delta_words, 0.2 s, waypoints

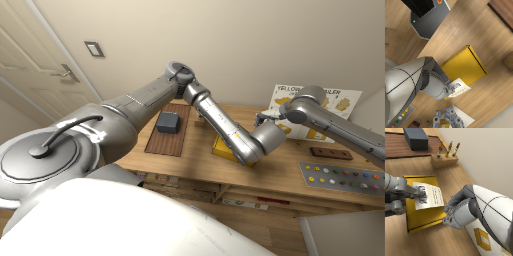R 332 505 360, 4 95 -30, -40 29 87, 11, tips 16 37 134, 25 64 135, 6 64 136, -11 65 131. L 242 507 326, 31 50 81, 19 -87 46, 0, tips 17 -44 133, 18 -55 135, 7 -49 68, -11 -46 60. Base. Head 26 52. Camera 666, 0 79 61, 100 0 0

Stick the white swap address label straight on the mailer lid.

R right 0 tipaway 0 open 1t500500500i500500500r500500500 L down 9 near 2t501486495i502509497m500500500r500500500 B500500500
